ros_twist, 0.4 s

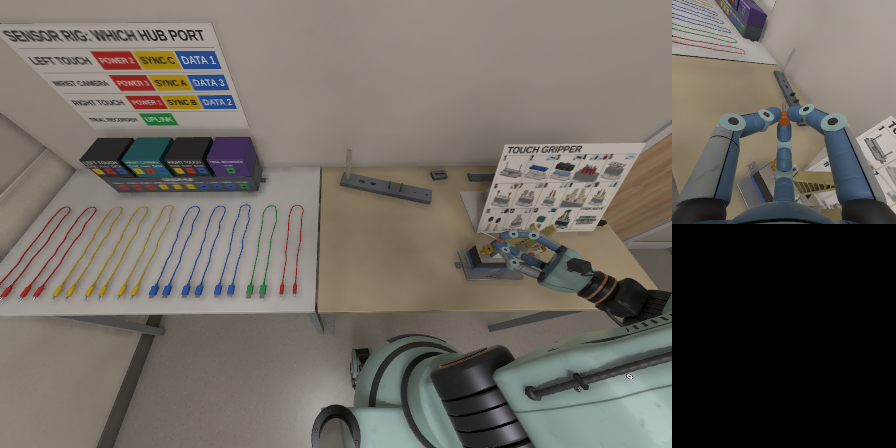R 282 -181 233, 71 66 -24, 68 -73 1, 9, tips 0 -12 146, 11 6 146, -11 7 146. Base. Head 0 58. Camera 37 210 705, 53 0 -85, 0 -100 0

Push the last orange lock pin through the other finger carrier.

twist: {linear: {x: -0.087, y: -0.123, z: -0.114}, angular: {x: 0.86, y: 0.00, z: -1.21}}
gripper: {position: 0.000}
thumb: {thumb_x: 0.000, thumb_y: 0.000, thumb_z: 0.000}
index: {index_x: 0.000, index_y: 0.000, index_z: 0.000}
middle: {middle_x: 0.000, middle_y: 0.000, middle_z: 0.000}
cmd_vel: {linear: {x: 0.000, y: 0.000}, angular: {z: 0.000}}
head: {pan: 0.00, tilt: 0.00}
